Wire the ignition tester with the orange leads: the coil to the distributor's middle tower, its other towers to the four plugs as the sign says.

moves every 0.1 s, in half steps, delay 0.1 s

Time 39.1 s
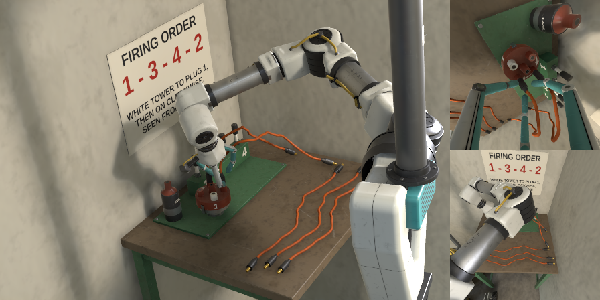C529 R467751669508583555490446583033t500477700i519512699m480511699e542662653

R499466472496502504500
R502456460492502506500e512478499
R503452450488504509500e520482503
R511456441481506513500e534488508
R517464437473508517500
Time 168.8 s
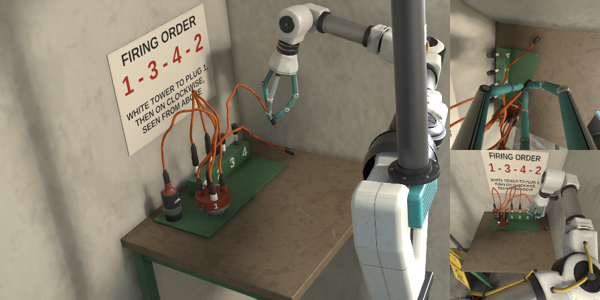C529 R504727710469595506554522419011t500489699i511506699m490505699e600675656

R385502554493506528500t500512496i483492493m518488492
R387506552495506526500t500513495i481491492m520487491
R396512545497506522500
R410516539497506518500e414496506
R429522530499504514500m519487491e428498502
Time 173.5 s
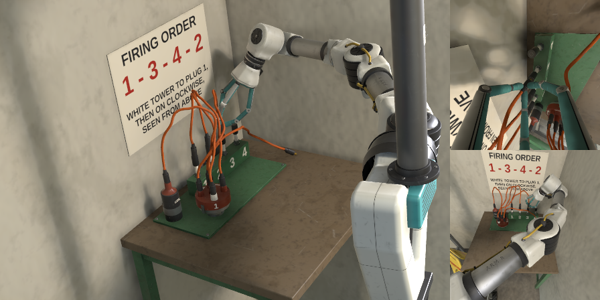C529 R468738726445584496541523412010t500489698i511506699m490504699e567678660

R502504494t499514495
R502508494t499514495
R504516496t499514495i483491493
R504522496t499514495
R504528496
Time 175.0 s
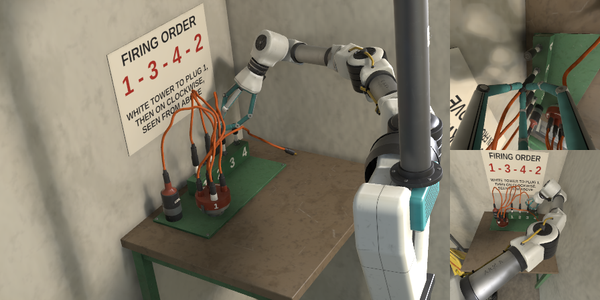C529 R469742726443582497540525412011t500486698i506504697m485501699e568681660

hold
Rt500511497i499499500m521499496
R500510496t500510497i497498499m514488494
R500504494t500510497i497498499m515484493
R500500494t500511497i495498499m515482493
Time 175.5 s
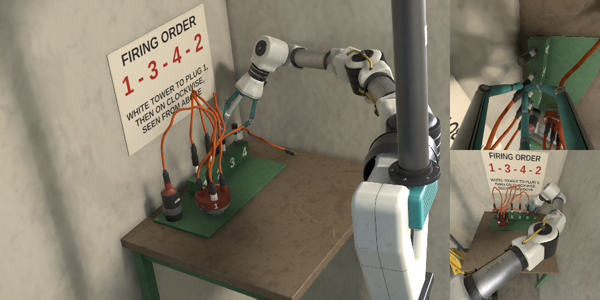C529 R470747726444583496541523412008t500488698i503503696m487508700e568682660

R498496494t500512496i494497498m516481491
R498492494t500513496i493497498m517479491
R498490494t500507498i496499499m509490496
Rt500499500i500500499m500501500
Ri501500500m499501500
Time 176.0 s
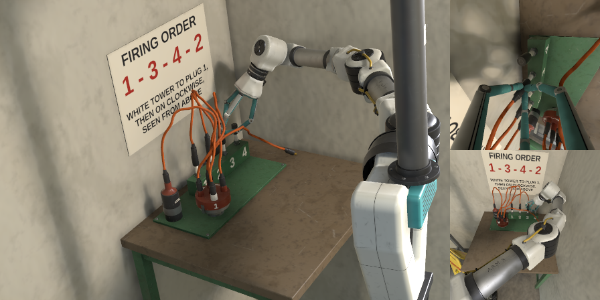C529 R470747726446584496542523412007t500489698i503503696m487507700e568681660

R498492494t500498500i502501500m498500500
Rt500498500i503501500m498500500
Rt500497500i503502500m497500500
Rt500490500i511506501m492503499
Rt500488501i512507503m494503499
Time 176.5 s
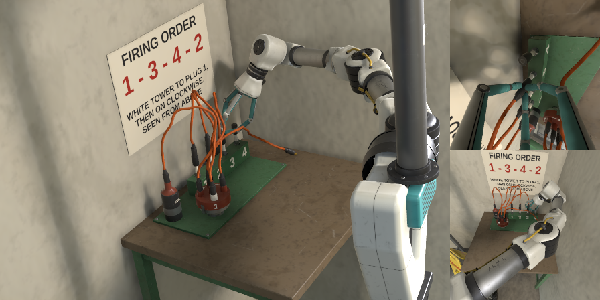C529 R470746726446584496541523412013t500486699i505504696m485510700e568681660

Rt500492501i511506503m497502499
Rt500499501i506503502
Ri503501501
hold
Ri502500500
hold
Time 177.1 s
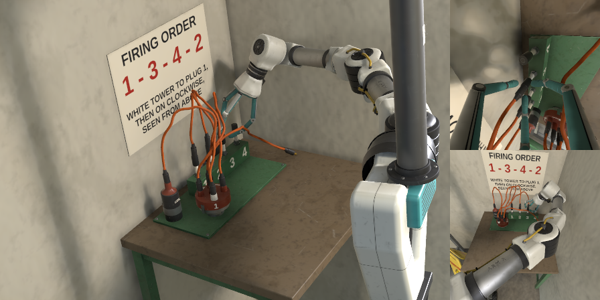C529 R470746726445584496541523412034t500476700i520511699m479512699e568681660

hold
R504494496
R508488494
R517478489
R527466483
R541452478502500498500
R551442473504498494500
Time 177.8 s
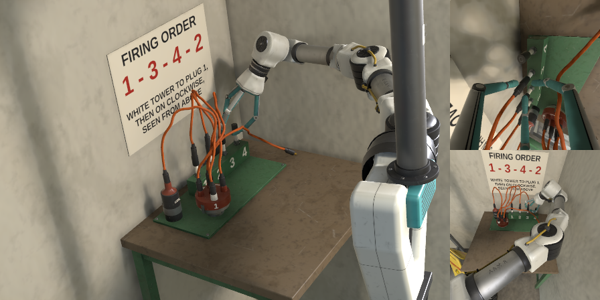C529 R472743725445584496541523412034t500476700i520511699m479512699e572680660

R557436475505496488500
R559434483507492482500
R554440497511490473500
R551448509514486467500t500499500i501501500m499501500
R547460518516484461500
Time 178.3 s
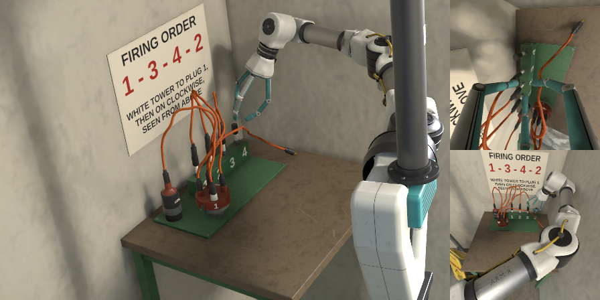C529 R484731723456590499548523415034t500476700i521511699m479512699e581674660

R547472520516482459500t500497500i502502500m498501500
R545486520516482457500
R545496518516482457500t500497500i502501500m498501500
R543506516516480457500i502501500
R543514514514478457500t500498500i502501500m498501500
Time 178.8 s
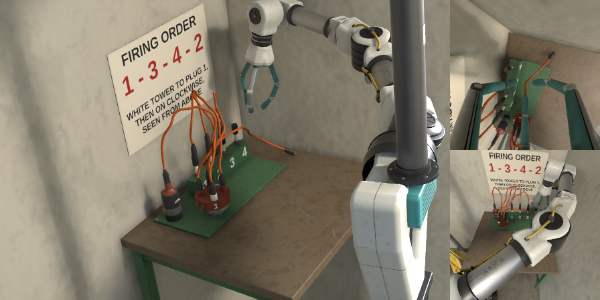C529 R496728728483598505564515425041t500473700i523513699m477513699e571667659

R543524512512478457500t500498500i502501500m498501500
R541536510510478455500t500498500i502501500m498501500e439498491
R538552506508478458500t500497500i503502500m497502500e444506493
R536564504506478460500
R534576504504480464500t500497500i503502500m497502500
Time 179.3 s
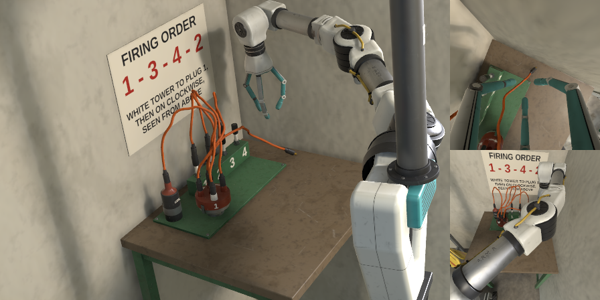C529 R506736732512599512577498437048t500469700i526515699m473515699e561664658

R530582504504484470500
R524584505503488478500
R520582505503492484500
R516574505501494490500
R512562503
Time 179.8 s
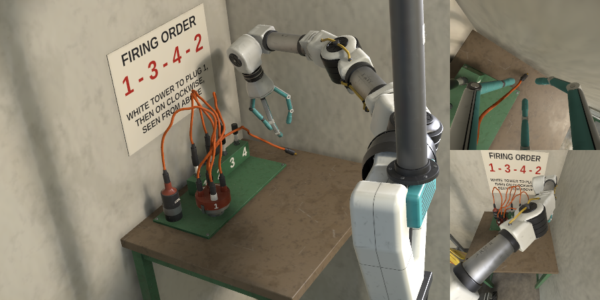C529 R512753734529594516582484444054t500467700i529517699m471517700e554670658

R506542500
R506526498500498498500
R504512496
hold
R502498496
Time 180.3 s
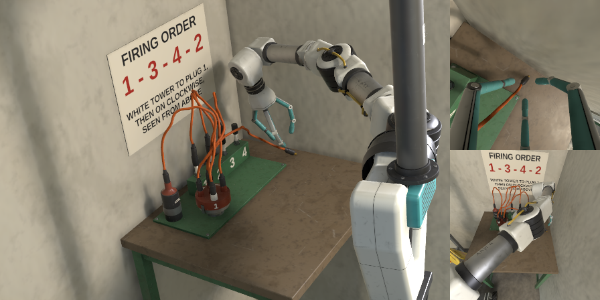C529 R513761735531594516582482446054t500467700i529517699m471517700e551675657

hold
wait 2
R504504496t500503500i498499500m502499500
R508512498t500507498i493496498m508496498
R512528499502500500500t500505500i496498500m504498500
R514540501t500505500i497498500m504498500
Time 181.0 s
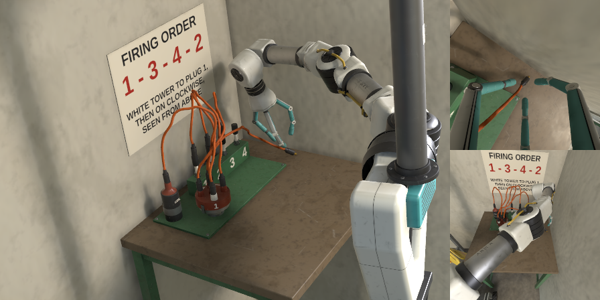C529 R514763735531594516582482446044t500472699i525514698m476514699e551676657

R512546499t500503501i498499501m502498501
R508544500t500503500m503498500
R504534496i499499500m501499500
R502522496t500506498i494496498m506496498
Rt500501500i499499500m501500500
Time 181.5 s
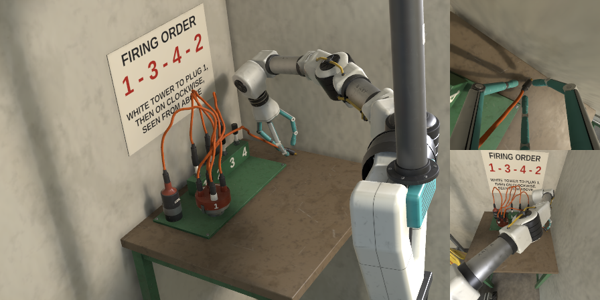C529 R515772736531594517582482446037t500476699i522513699m479512699e550681657

R504502494t500502500i497498500m503498500
Rt500497501i501501501m498502501
Rt500502501i499500501m501499501
Rt500504501i497498501m503498501
Rt500505500
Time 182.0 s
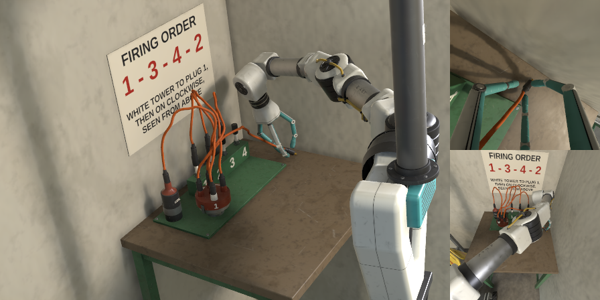C529 R515774736531594517582482446031t500478700i520511699m481511699e550682657

Rt500506500i496497500m505497500
Rt500506500i495497500m505497500
Rt500506500i495498500m505497500
Rt500506500i495498500m505497500
Rt500502500i499500500m501500500
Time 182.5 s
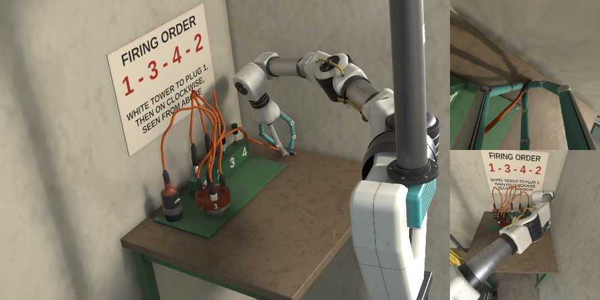C529 R515774736531594517582482446016t500487700i514508700m487507700e550682657

Rt500505498i493496497m507496497
Rt500509496i487492495m513493494
Rt500513495i483490493m517490493
Rt500506498i491494497m509495497
hold
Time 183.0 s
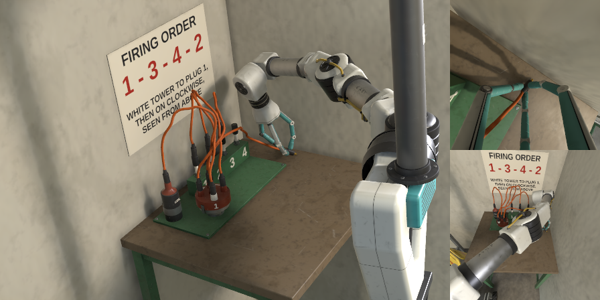C529 R515773736531594517582482446012t500490699i512507699m489506699e550682657

hold
R502492496500502500500
R502486494502502502500
R500474494502506506500
R499460490505508510500i490495496
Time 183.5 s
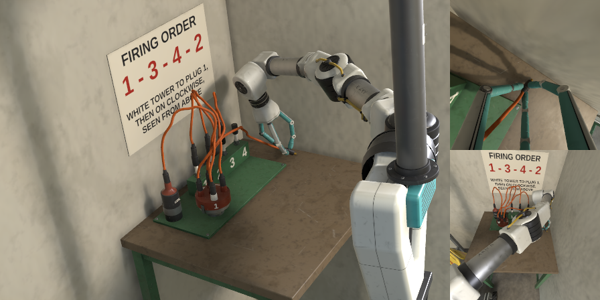C529 R515773736531594517582483445012t500489699i513507700m489506699e550682657

R495442488505514516500
R491428482507518522500
R485418481507524528500
R483410477508528530500
R479408477506530534500
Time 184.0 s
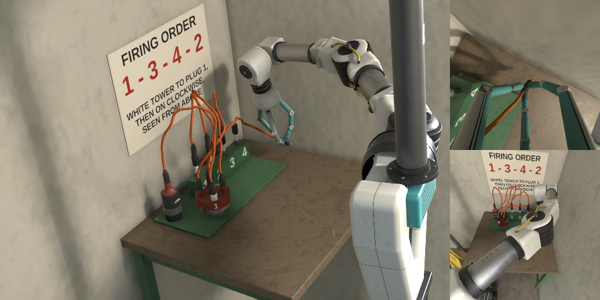C529 R513762735522596518577495437012t500489699i512507699m489506700e561674659

R477406477506530536500e560468501
R475408481506532536500e554474499
R473412485504532536500
R469418490502532536500
R466424494500532536500
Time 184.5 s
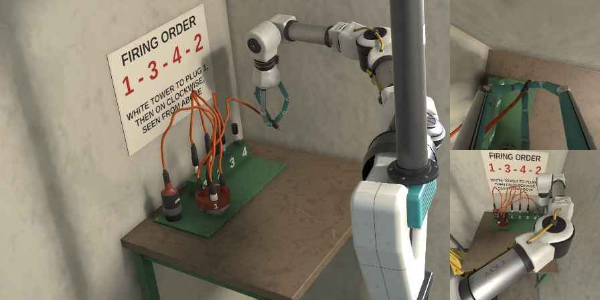C529 R506742731499598521558517420012t500489699i512507699m489506700e575668659

R462428498498530536500
R460434502498530536500
R456444508496530536500m510496496
R453456514494530536500
R447472523492530536500
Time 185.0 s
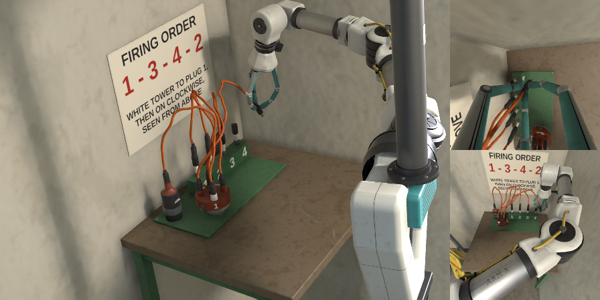C529 R496729732479595522533528410012t500490699i512507699m489507699e580667659

R443484527492530536500
R441500527492526534500
R445512527494524530500m508495497
R453522520495518524500
R463528516495514518500
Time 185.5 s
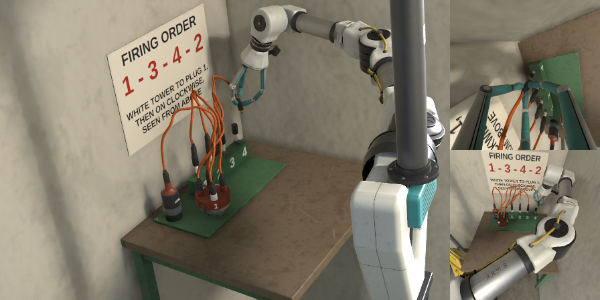C529 R483728739461589522508527404012t500490699i513507699m490507699e576669659

R474530507497508512500
R486528501i489496496m508494497
R496520496500502504500
R500512494
R502504496i489496496
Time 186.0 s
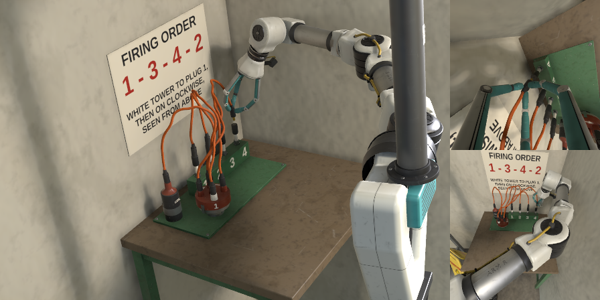C529 R478734741456587522501525403012t500490699i513507699m490507699e573673660

hold
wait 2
R502496494
hold
R502498494
R504500494500500504500
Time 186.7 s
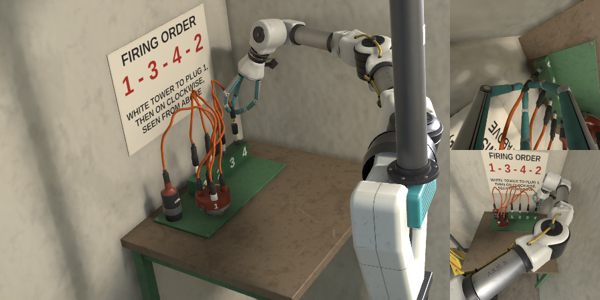C529 R478735741455587522501525403012t500490699i513507699m490507699e574673660

R506502494498500506500
R506506494498500508500
R506506496498500508500
R504508496498500506500
R502508494
